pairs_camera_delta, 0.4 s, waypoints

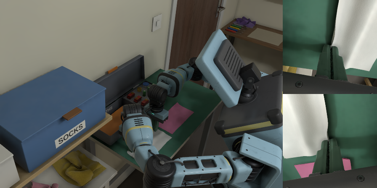R 66 168 1395, -3 82 57, -80 -37 47, 2. L -44 248 1279, -3 82 57, 79 37 -49, 1. Base. Camera 966, 6 -81 -59

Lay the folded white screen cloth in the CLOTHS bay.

R: position x=+3 y=-5 z=-5 grip=+1 | L: position x=+1 y=-7 z=-7 rotation rx=-0.9 ry=-0.7 rz=+0.9 grip=+1 | base forward=+0 left=+0 turn_left=+0.0
